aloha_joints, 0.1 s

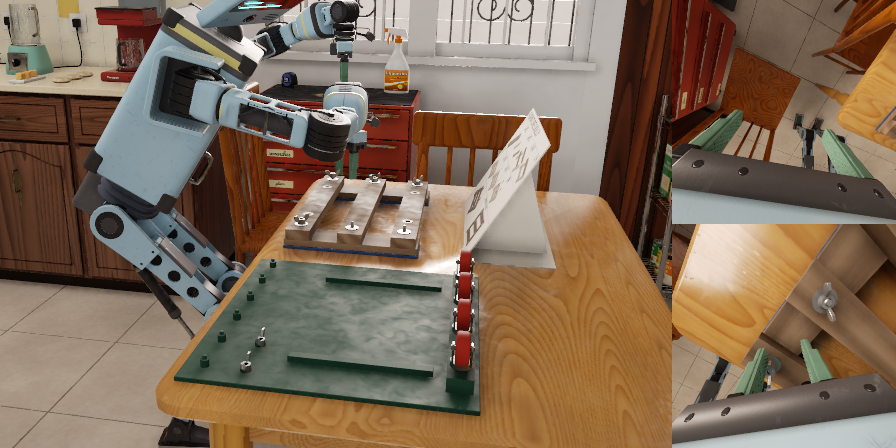R joints 107 22 -79 108 79 -99 47, 444 -48 828, 0 0 -100, 62 -79 0, 46. L joints 140 69 -84 109 104 -109 43, 449 377 1019, 1 0 -100, 0 -100 0, 110. Torso joints 338. Base. Camera 367 -1925 1338, 3 94 -33, 100 -2 2
[2.445, 1.196, -1.472, 1.896, 1.813, -1.904, 0.746, 1.00, 1.871, 0.379, -1.387, 1.894, 1.375, -1.728, 0.814, 0.42, 0.338, 0.000, 0.000, 0.000]

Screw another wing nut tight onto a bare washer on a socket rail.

[2.445, 1.195, -1.472, 1.896, 1.813, -1.904, 0.747, 1.00, 1.872, 0.433, -1.385, 1.915, 1.381, -1.722, 0.687, 0.42, 0.338, 0.000, 0.000, 0.000]
